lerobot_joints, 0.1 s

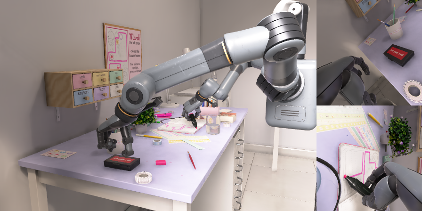R joints 96 63 -108 129 41 -73 50, 543 -142 60, 22 -63 -75, 81 55 -22, 19, tips 16 27 124, 25 63 124, 6 63 124, -14 42 56. L joints 46 123 -68 103 130 -33 -22, 457 596 104, 1 0 -100, -100 6 -1, 29, tips 18 -15 108, 27 -78 109, 6 -43 75, -13 -40 67. Torso joints 494. Base. Camera -32 1160 376, 51 -84 -17, -86 -52 -2
{"right_j1.pos": 95.6, "right_j2.pos": 62.8, "right_j3.pos": -108.1, "right_j4.pos": 129.0, "right_j5.pos": 41.2, "right_j6.pos": -72.7, "right_j7.pos": 50.0, "right_grip.pos": 20, "right_thumb_x.pos": 15.7, "right_thumb_y.pos": 27.3, "right_thumb_z.pos": 123.6, "right_index_x.pos": 25.0, "right_index_y.pos": 63.0, "right_index_z.pos": 124.4, "right_middle_x.pos": 5.6, "right_middle_y.pos": 63.1, "right_middle_z.pos": 124.4, "right_ring_x.pos": -13.5, "right_ring_y.pos": 42.3, "right_ring_z.pos": 56.4, "left_j1.pos": 45.9, "left_j2.pos": 123.4, "left_j3.pos": -68.0, "left_j4.pos": 102.6, "left_j5.pos": 129.6, "left_j6.pos": -33.4, "left_j7.pos": -22.4, "left_grip.pos": 30, "left_thumb_x.pos": 17.5, "left_thumb_y.pos": -14.9, "left_thumb_z.pos": 107.8, "left_index_x.pos": 26.8, "left_index_y.pos": -77.6, "left_index_z.pos": 108.9, "left_middle_x.pos": 5.6, "left_middle_y.pos": -43.4, "left_middle_z.pos": 74.8, "left_ring_x.pos": -13.1, "left_ring_y.pos": -40.3, "left_ring_z.pos": 66.7, "t1.pos": 493.7, "forward.pos": 0.0, "left.pos": 0.0, "turn_left.pos": 0.0}

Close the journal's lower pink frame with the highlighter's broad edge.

{"right_j1.pos": 95.7, "right_j2.pos": 61.1, "right_j3.pos": -107.5, "right_j4.pos": 128.7, "right_j5.pos": 41.7, "right_j6.pos": -73.8, "right_j7.pos": 50.7, "right_grip.pos": 5, "right_thumb_x.pos": 19.8, "right_thumb_y.pos": 46.3, "right_thumb_z.pos": 118.6, "right_index_x.pos": 23.9, "right_index_y.pos": 55.1, "right_index_z.pos": 122.1, "right_middle_x.pos": 5.6, "right_middle_y.pos": 54.2, "right_middle_z.pos": 120.5, "right_ring_x.pos": -13.5, "right_ring_y.pos": 43.3, "right_ring_z.pos": 56.4, "left_j1.pos": 45.9, "left_j2.pos": 123.4, "left_j3.pos": -68.0, "left_j4.pos": 102.5, "left_j5.pos": 129.6, "left_j6.pos": -33.4, "left_j7.pos": -22.5, "left_grip.pos": 30, "left_thumb_x.pos": 17.4, "left_thumb_y.pos": -14.8, "left_thumb_z.pos": 107.6, "left_index_x.pos": 27.1, "left_index_y.pos": -78.2, "left_index_z.pos": 109.4, "left_middle_x.pos": 5.6, "left_middle_y.pos": -43.4, "left_middle_z.pos": 74.9, "left_ring_x.pos": -13.2, "left_ring_y.pos": -40.4, "left_ring_z.pos": 66.2, "t1.pos": 493.7, "forward.pos": 0.0, "left.pos": 0.0, "turn_left.pos": 0.0}
